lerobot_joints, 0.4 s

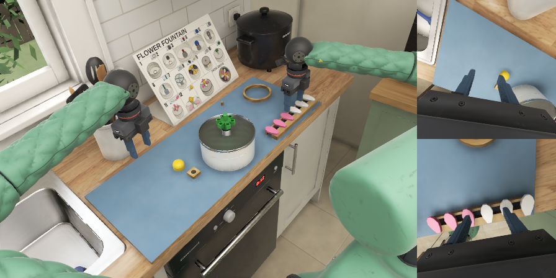R joints 90 56 -80 110 -87 99 -148, 733 -298 64, 1 0 -100, 36 -93 0, 71. L joints 123 55 -110 113 109 -90 89, 685 280 160, -1 0 -100, 56 -83 -1, 50. Torso joints 550. Camera -57 337 799, 70 -26 -67, -42 -90 -10
{"right_j1.pos": 89.9, "right_j2.pos": 56.5, "right_j3.pos": -80.0, "right_j4.pos": 109.8, "right_j5.pos": -87.2, "right_j6.pos": 98.6, "right_j7.pos": -147.5, "right_grip.pos": 64, "left_j1.pos": 122.9, "left_j2.pos": 55.3, "left_j3.pos": -109.9, "left_j4.pos": 113.4, "left_j5.pos": 109.4, "left_j6.pos": -90.0, "left_j7.pos": 89.1, "left_grip.pos": 46, "t1.pos": 549.9}

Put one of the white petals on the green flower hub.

{"right_j1.pos": 89.9, "right_j2.pos": 56.3, "right_j3.pos": -80.0, "right_j4.pos": 109.6, "right_j5.pos": -87.2, "right_j6.pos": 98.7, "right_j7.pos": -147.5, "right_grip.pos": 35, "left_j1.pos": 122.9, "left_j2.pos": 55.3, "left_j3.pos": -109.9, "left_j4.pos": 113.5, "left_j5.pos": 109.4, "left_j6.pos": -90.0, "left_j7.pos": 89.1, "left_grip.pos": 46, "t1.pos": 549.9}
